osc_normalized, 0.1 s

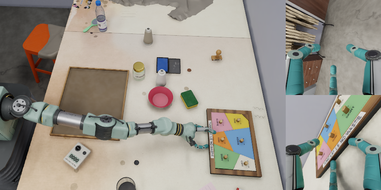R 48 -1064 788, 2 -94 -35, -1 35 -94, 79, tips 0 -47 147, 43 25 146, -39 23 146. L 344 567 889, 28 74 -61, 70 -59 -40, 73, tips 0 45 146, 39 -22 146, -39 -22 146. Base. Camera -467 -787 1987, 52 4 -85, 7 -100 -1

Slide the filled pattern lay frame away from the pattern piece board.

[-0.016, 0.060, 0.037, 0.036, -0.001, -0.005, 0.17, 0.000, 0.030, 0.000, -0.024, -0.019, 0.000, 0.014, -0.012, 0.000, 0.000, 0.000, 0.000, 0.000, 0.000, 0.000, -0.03, 0.000, 0.000, 0.000, 0.000, 0.000, 0.000, 0.000, 0.000, 0.000, 0.000, 0.000, 0.000]
